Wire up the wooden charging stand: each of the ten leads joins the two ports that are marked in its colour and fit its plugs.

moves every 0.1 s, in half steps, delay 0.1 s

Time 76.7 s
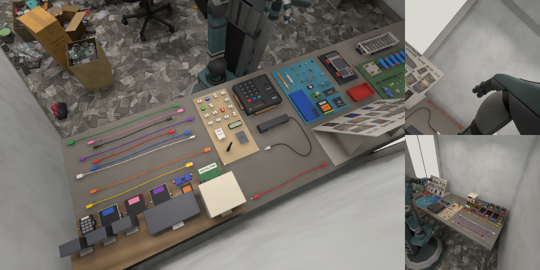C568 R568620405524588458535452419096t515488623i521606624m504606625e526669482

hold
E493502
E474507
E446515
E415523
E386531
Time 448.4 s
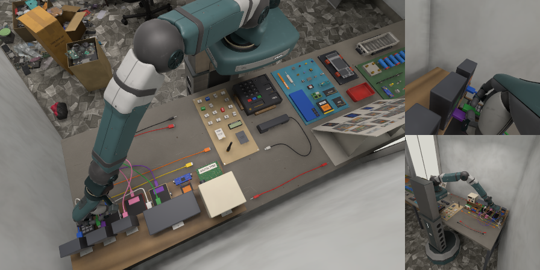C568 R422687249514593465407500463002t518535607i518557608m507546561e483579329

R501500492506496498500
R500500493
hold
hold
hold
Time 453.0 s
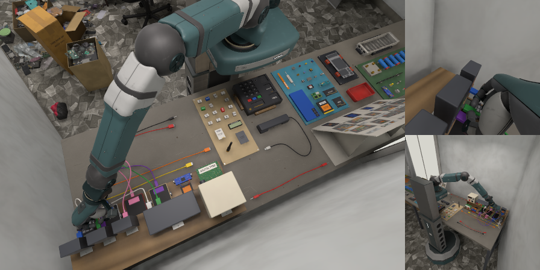C568 R423687246515593468408502461002t517535607i519557608m507546562e484581328

hold
hold
hold
R502498499500498503500
R502498499496498505500
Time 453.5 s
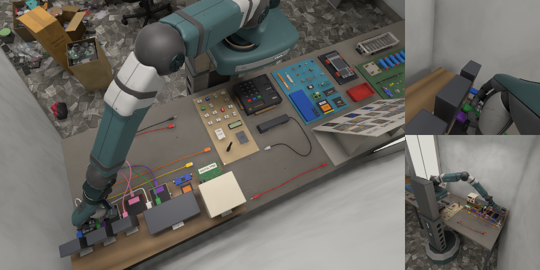C568 R423686247515593468408501460002t517535607i519557608m507546562e484580328

R500500497495498506500
R502500496495498506500
R503500498495498506500
R502500496495498506500
hold
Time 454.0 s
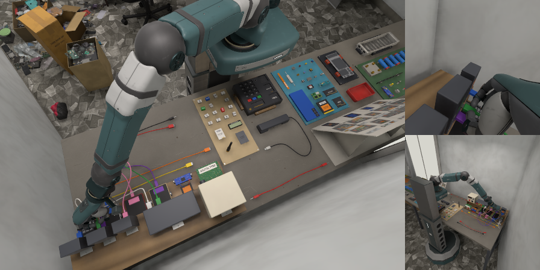C568 R423686246510593464409494459002t517535607i519557608m507546562e484580328

hold
R500498500
R500498503502502499500
R500500503502502496500
R497498502502502496500
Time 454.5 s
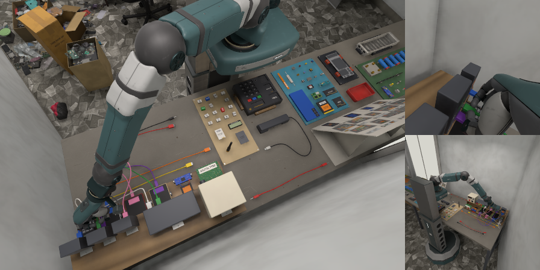C568 R423686247511593464409495460002t518534607i519557608m507546562e484580328

R498498501502502496500t503521487i504481486
Rt503517490i503484489
R500498500t503514493i503487491m500500499
Rt502511494i502489492
Ri502489493
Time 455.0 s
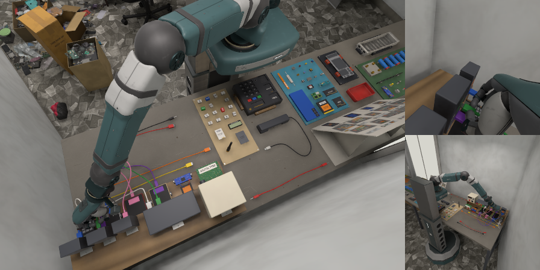C568 R423686247512593465408497460002t519534607i518557608m507546562e484579328

Ri502490493m500500501
hold
hold
R502500503
hold
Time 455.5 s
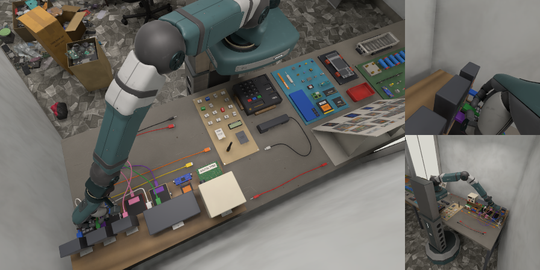C568 R423686247512593465408497460002t519534607i518557608m507546563e484579328

R502498499
hold
R502500496
R502500496
R502500493t500512494i502489493
Rt501514492i503487491
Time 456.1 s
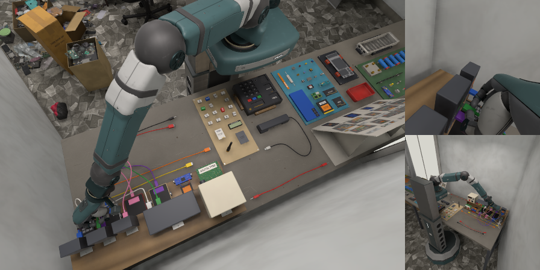C568 R423686247512593465408497460002t519534607i518557608m507546563e484579328

Rt501517491i503485490
Rt502519489i504483488
Rt502521487i504481486
R502500499502500499500t503523485i504479484
hold
